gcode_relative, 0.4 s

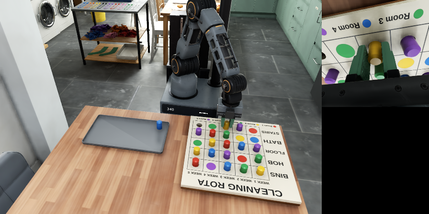R 361 224 985, 0 0 -100, -3 100 0, 23. Base. Camera 1215 131 1665, -79 -18 -59, -21 98 -1

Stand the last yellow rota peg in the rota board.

G91 G1 X-0.1 Y0.3 Z-6.4 A0.0 B0.0 C0.0 S37.7
